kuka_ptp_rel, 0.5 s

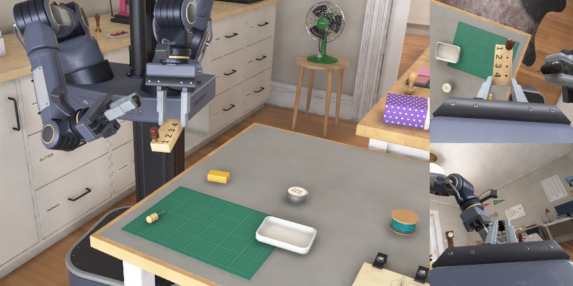R joints -26 86 -2 62 121 86 43, 529 274 1027, 5 86 50, 97 8 -24, 15. L joints 14 18 3 102 149 -44 9, 484 347 979, 24 8 -97, 6 -100 -6, 39. Torso joints 517. Camera 1397 752 1376, -86 -29 -41, -33 94 2

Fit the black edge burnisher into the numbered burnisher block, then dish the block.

R: PTP_REL {A1 -1.46, A2 1.48, A3 0.26, A4 -2.58, A5 1.07, A6 -1.48, A7 0.43}
R: GRIP(0.0)
L: PTP_REL {A1 1.32, A2 -1.65, A3 1.70, A4 0.22, A5 2.17, A6 -1.21, A7 -6.55}
L: GRIP(0.0)
SET_torso({t1 0.9})
